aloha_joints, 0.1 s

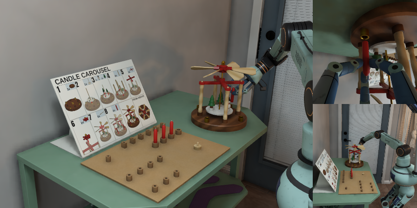R joints 58 62 54 -125 -82 -2, 470 -436 936, 54 54 -65, -38 84 39, 18, tips 0 -12 145, 11 11 145, -21 12 146. Torso joints 277. Base. Camera -200 1002 1436, 58 -74 -35, -79 -62 2
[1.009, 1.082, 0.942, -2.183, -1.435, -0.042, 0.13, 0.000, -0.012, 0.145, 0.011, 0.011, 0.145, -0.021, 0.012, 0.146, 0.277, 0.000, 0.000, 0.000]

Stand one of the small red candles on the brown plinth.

[1.001, 1.081, 0.947, -2.180, -1.427, -0.040, 0.02, 0.000, -0.004, 0.142, 0.005, 0.003, 0.142, -0.021, 0.012, 0.146, 0.277, 0.000, 0.000, 0.000]
